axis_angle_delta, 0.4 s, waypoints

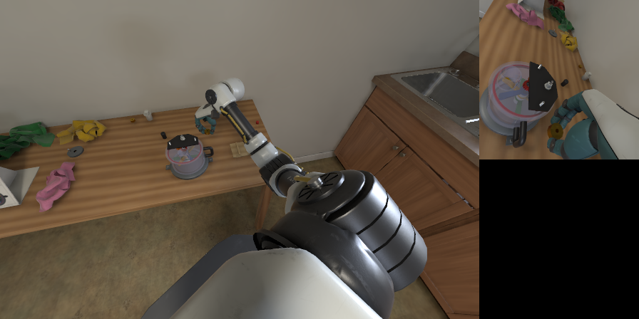R 546 -338 157, 0 1 -100, 87 50 1, 19, tips 14 30 125, 24 63 125, 7 63 125, -10 42 57, -22 42 52. Base. Head -43 53. Camera 46 -56 690, 44 -41 -80, -68 -73 0

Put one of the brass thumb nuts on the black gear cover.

position: 0.6 2.7 1.1; rotation: 0.00 0.01 1.00 17.8; gripper: 0.4; thumb: 0.1 1.0 -0.2; index: -0.1 -0.6 -0.2; middle: 0.0 -0.3 -0.1; ring: 0.0 0.0 0.0; little: 0.1 0.0 -0.1
base: 0.0 0.0 0.0
head: 0.2 0.0
